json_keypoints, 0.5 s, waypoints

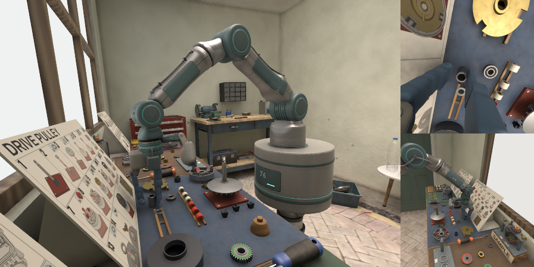R 675 63 26, -1 0 -100, -99 10 1, 31. Base. Camera 789 606 300, -44 -88 -16, -89 46 -5
{"arm": {"points": [676.1, 62.1, 146.1, 700.4, 59.9, 25.8, 649.6, 65.3, 26.3]}, "base": [0.0, 0.0, 0.000]}

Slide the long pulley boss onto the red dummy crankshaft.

{"arm": {"points": [676.1, 62.2, 146.1, 690.9, 61.0, 25.9, 659.0, 64.4, 26.2]}, "base": [0.1, -0.1, 0.000]}
